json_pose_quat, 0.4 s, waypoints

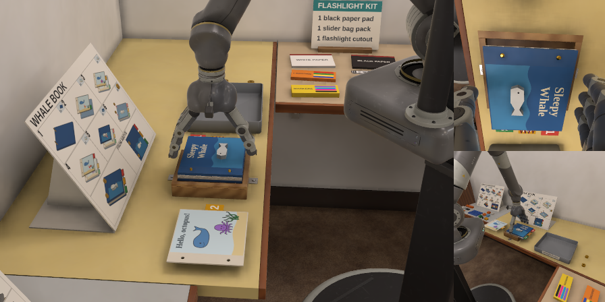R 362 366 87, 1 1 -100, 66 75 1, 152, tips 0 -92 176, 30 90 178, 0 89 178, -30 89 179. Base. Camera -636 1039 804, 69 -50 -52, -59 -81 -1
{"arm": {"position": [0.362, 0.366, 0.087], "rotation": [0.003, 0.355, 0.935, 0.005], "gripper": 0.152, "thumb": [0.000, -0.092, 0.176], "index": [0.030, 0.090, 0.178], "middle": [0.000, 0.089, 0.178], "ring": [-0.030, 0.089, 0.179]}, "base": [0.000, 0.000, 0.000]}

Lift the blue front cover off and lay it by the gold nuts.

{"arm": {"position": [0.363, 0.366, 0.062], "rotation": [0.004, 0.355, 0.935, 0.005], "index": [0.030, 0.089, 0.178], "middle": [0.000, 0.090, 0.178]}}
